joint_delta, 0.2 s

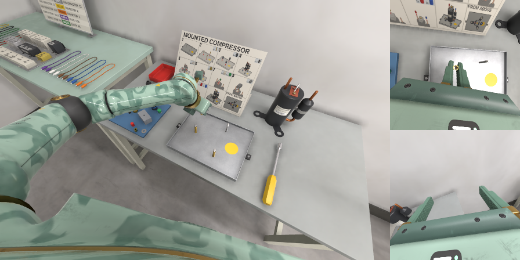R joints -40 52 44 127 24 -46 -109, 420 -571 291, 87 -40 -28, -43 -90 -6, 110. L joints 64 31 -74 97 64 -79 -115, 565 93 132, 49 -21 -85, -40 -92 0, 9. Torso joints 339. Base. Head 14 55. Camera 135 17 604, 55 14 -82, 24 -97 0

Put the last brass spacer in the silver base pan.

R500500500500500501500500 L509438485479501502478491 B500500500
